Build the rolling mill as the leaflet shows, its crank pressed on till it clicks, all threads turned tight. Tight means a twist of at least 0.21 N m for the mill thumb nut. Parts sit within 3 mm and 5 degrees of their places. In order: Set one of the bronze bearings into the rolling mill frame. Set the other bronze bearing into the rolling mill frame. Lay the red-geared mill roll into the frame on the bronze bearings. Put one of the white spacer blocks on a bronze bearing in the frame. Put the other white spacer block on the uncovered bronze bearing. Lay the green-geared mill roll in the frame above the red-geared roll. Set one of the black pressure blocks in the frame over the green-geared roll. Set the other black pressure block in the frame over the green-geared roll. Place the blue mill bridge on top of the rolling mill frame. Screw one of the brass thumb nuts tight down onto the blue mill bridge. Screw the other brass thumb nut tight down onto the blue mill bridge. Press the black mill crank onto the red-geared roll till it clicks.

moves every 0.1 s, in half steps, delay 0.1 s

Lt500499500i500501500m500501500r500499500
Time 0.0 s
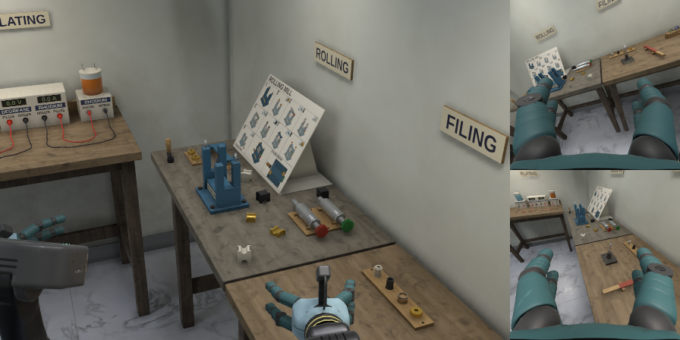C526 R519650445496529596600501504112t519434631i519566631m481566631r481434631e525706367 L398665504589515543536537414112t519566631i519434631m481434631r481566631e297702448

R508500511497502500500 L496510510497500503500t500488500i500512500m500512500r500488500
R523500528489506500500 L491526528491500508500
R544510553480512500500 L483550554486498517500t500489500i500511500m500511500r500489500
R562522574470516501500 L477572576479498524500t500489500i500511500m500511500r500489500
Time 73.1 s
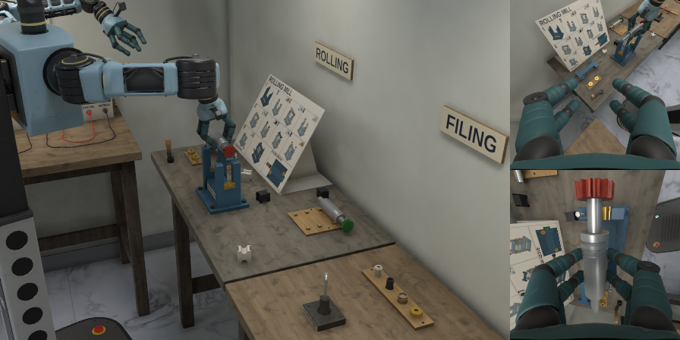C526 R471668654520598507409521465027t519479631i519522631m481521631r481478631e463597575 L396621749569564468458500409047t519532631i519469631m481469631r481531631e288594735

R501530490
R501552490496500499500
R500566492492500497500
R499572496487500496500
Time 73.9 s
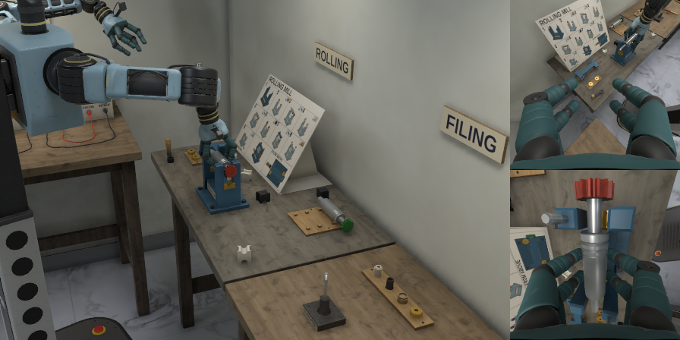C526 R472687654522598500409521464027t519479631i519522631m481521631r481478631e463605582 L396621749569564468458500409047t519532631i519469631m481469631r481531631e288594735

R497524497
R496514501
R496508501503500500500
R496506501507500501500
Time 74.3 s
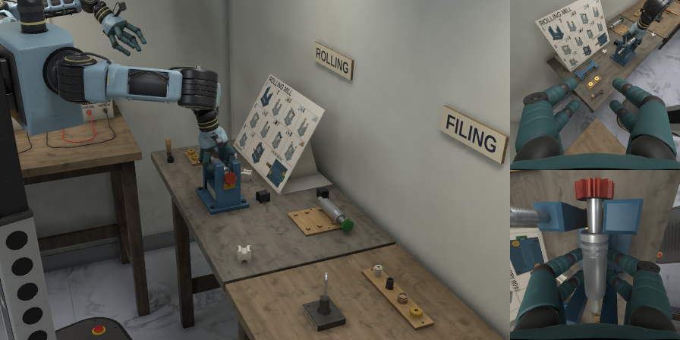C526 R471691654522598500409521464027t519479631i519522631m481521631r481478631e462606583 L396621749569564468458500409047t519532631i519469631m481469631r481531631e288594735

R497506497511500503500t500522492i500466482m500465481
R499506496511500503500
R499506493510500504500
R499504493
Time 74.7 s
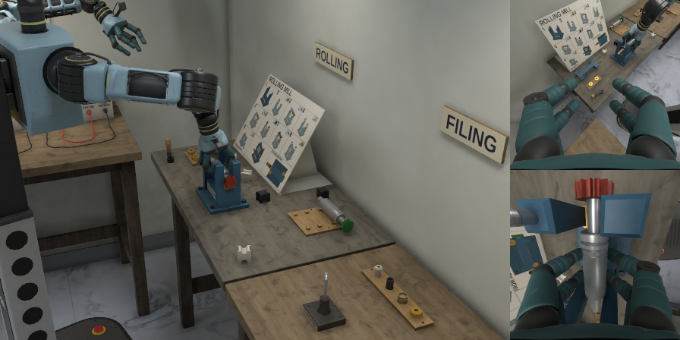C526 R471693654520598506409521465027t519478631i519521630m481521631r481478631e462607581 L396621749569564468458500409047t519532631i519469631m481469631r481531631e288594735

R500504494504500501500
hold
hold
hold
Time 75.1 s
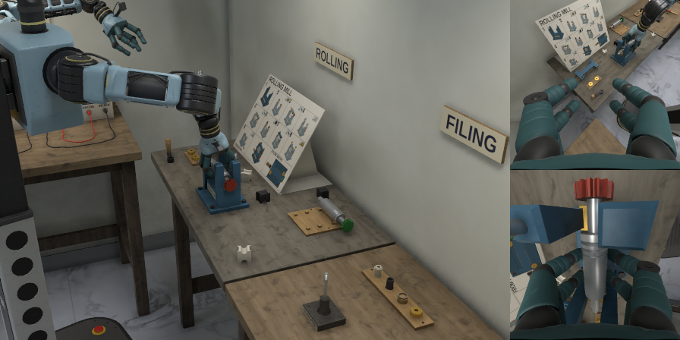C526 R472695653520598507409521466027t519478631i519521630m481521631r481478631e462608580 L396621749569564468458500409047t519532631i519469631m481469631r481531631e288594735

hold
R497498497t500512497i500482494m500481493r500518494
Rt500501500i500501500m500501500r500501500
Rt500498500i500502500m500502500r500498500
Rt500496500i500504500m500504500r500496500
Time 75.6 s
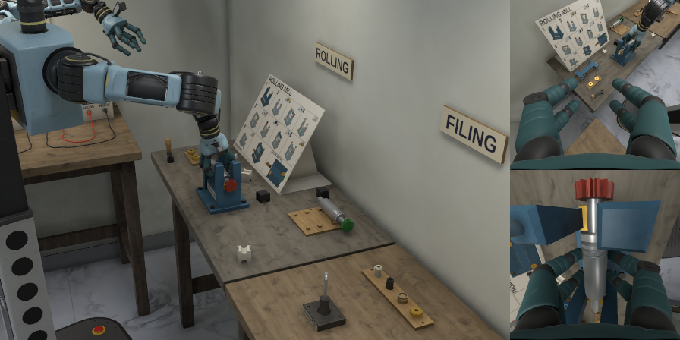C526 R471695653520598508409521466031t519477631i519524631m481524631r481477631e462608580 L396621749569564468458500409047t519532631i519469631m481469631r481531631e288594735

Rt500490500i500509500m500509500r500490500
Rt500489500i500511500m500511500r500489500
Rt500493500i500507500m500507500r500493500
hold
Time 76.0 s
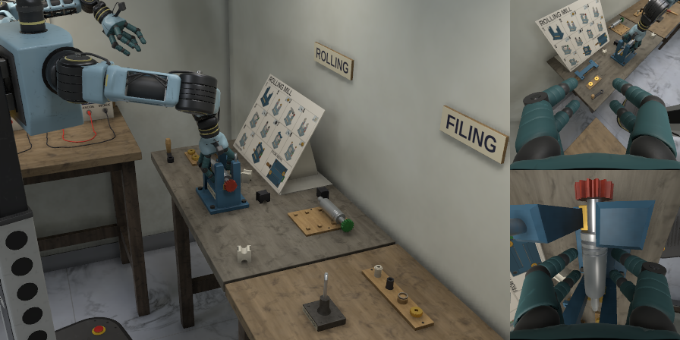C526 R471695653520598508409521466050t519467631i519533631m481533631r481467631e462608580 L396621749569564468458500409047t519532631i519469631m481469631r481531631e288594735

hold
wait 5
R499486499
R499460499
R500426497
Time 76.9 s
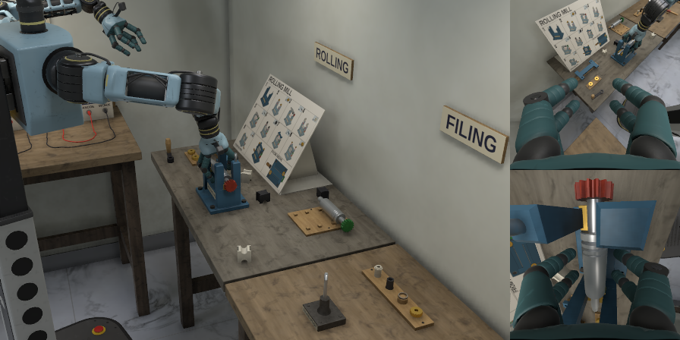C526 R471694653520598507409521465051t519467631i519533631m481533631r481467631e462607579 L396621749569564468458500409047t519532631i519469631m481469631r481531631e288594735

R503392492
R506372483e502442462
R510362468
R519372445
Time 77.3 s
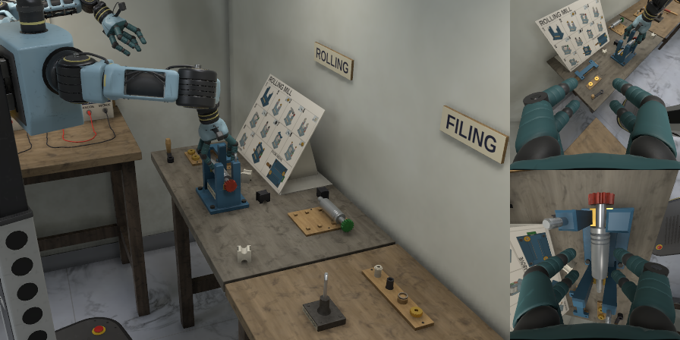C526 R472678652520598508409522466051t519467631i519533631m481533631r481467631e463600574 L396621749569564468458500409047t519532631i519469631m481469631r481531631e288594735

R529390418497498500500
R534422398492490494500
R536458386483476486500
R532492379475462477500
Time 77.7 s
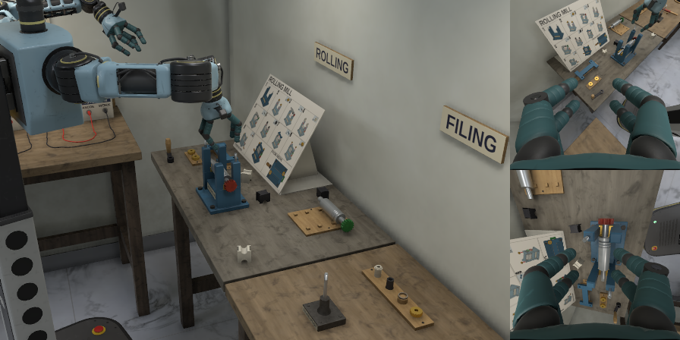C526 R476662641521597507410522463051t519467631i519533631m481533631r481467631e459595560 L396621749569564467458500409047t519532631i519469631m481469631r481531631e288594735

R529520370468450470500
R526540364463444466500
R522554363462442464500
R516564363462442464500
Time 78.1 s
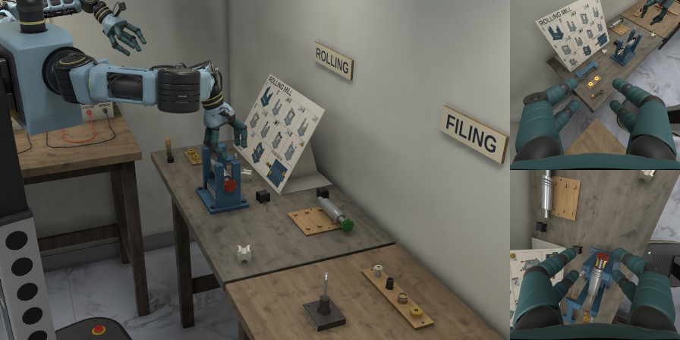C526 R481665621536593499427527438051t519467631i519533631m481533631r481467631e453598545 L396621749569564468458500409047t519532631i519469631m481469631r481531631e288594735

R509570364462442464500
R503574367461440463500
R496576368462440462500
R491578368462440462500
